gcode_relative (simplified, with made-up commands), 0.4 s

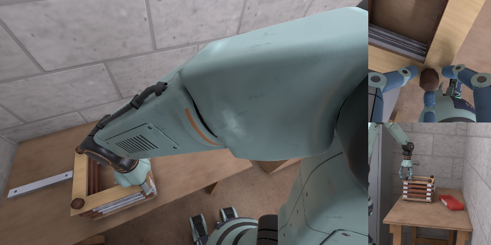R 217 298 187, 0 0 -100, -2 -100 0, 42, tips 0 -29 147, 25 15 146, -25 14 146. Base. Head -13 53. Camera 47 194 681, 59 -13 -80, -22 -98 0

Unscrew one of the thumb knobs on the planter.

G91 G1 X-0.2 Y-0.1 Z-1.3 A0.0 B0.0 C1.1 S27.5
M100 (thumb) 0.0 9.0 0.0
M100 (index) -8.9 -4.9 0.2
M100 (middle) 6.9 -3.8 0.0
